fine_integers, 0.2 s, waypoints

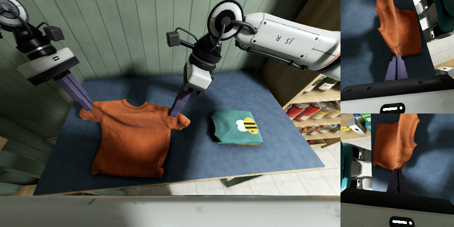R 394 -13 140, -19 36 -91, 97 -9 -23, 3. L 419 269 140, -26 -33 -91, -97 9 24, 3. Base. Head 0 54. Camera 143 0 481, 58 0 -81, 0 -100 0
39351,-1294,14025,-20536,-18004,-1430,302,41915,26921,14026,18733,-19681,859,313,0,0,0,-16,9496

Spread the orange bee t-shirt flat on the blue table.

41247,-1502,12423,-20551,-17955,-1492,0,43815,26717,12426,18748,-19673,859,0,-10,-2,0,-11,9495
